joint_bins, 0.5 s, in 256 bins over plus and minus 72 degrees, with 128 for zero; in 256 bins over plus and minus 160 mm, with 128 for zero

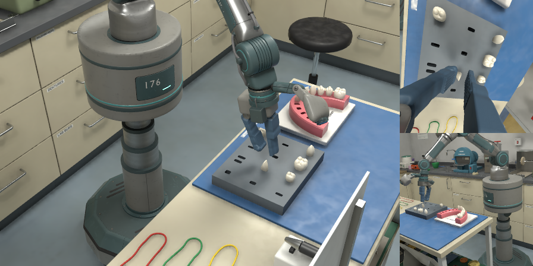R joints 2 46 84 10 38 58, 716 0 976, 20 10 -97, 90 37 23, 20. Torso joints 255. Base. Camera 1408 -689 1767, -65 45 -61, 57 82 0

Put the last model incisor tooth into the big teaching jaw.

131 132 123 128 129 127 57 128 128 128 128
